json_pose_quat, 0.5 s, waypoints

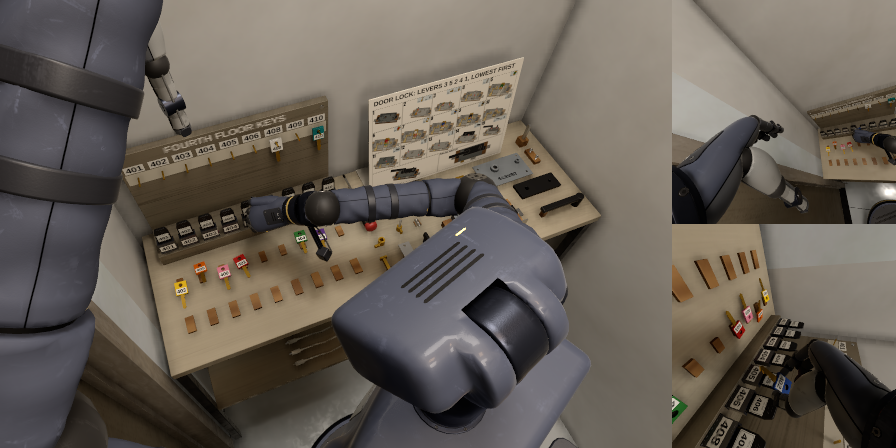R 604 -171 138, 67 -31 -67, 41 91 -1, 13, tips 15 28 124, 15 67 125, 7 44 65, -10 41 58, -21 41 52. L 412 48 762, 0 0 -100, -100 0 0, 96, tips 15 12 123, 21 -106 124, 4 -106 125, -13 -107 122, -28 -104 102. Base. Camera 53 176 1061, 37 -40 -84, -73 -69 1
{"right": {"position": [0.604, -0.171, 0.138], "rotation": [0.394, 0.191, 0.894, -0.090], "gripper": 0.013, "thumb": [0.015, 0.028, 0.124], "index": [0.015, 0.067, 0.125], "middle": [0.007, 0.044, 0.065], "ring": [-0.010, 0.041, 0.058], "little": [-0.021, 0.041, 0.052]}, "left": {"position": [0.412, 0.048, 0.762], "rotation": [0.000, -0.707, 0.707, 0.000], "gripper": 0.096, "thumb": [0.015, 0.012, 0.123], "index": [0.021, -0.106, 0.124], "middle": [0.004, -0.106, 0.125], "ring": [-0.013, -0.107, 0.122], "little": [-0.028, -0.104, 0.102]}, "base": [0.000, 0.000, 0.000]}

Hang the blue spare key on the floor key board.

{"right": {"position": [0.683, -0.063, 0.198], "rotation": [0.589, 0.168, 0.779, -0.132], "gripper": 0.000, "thumb": [0.015, 0.034, 0.123], "index": [0.016, 0.061, 0.124], "middle": [0.007, 0.044, 0.064], "ring": [-0.010, 0.042, 0.057], "little": [-0.021, 0.041, 0.053]}, "left": {"position": [0.412, 0.047, 0.762]}}
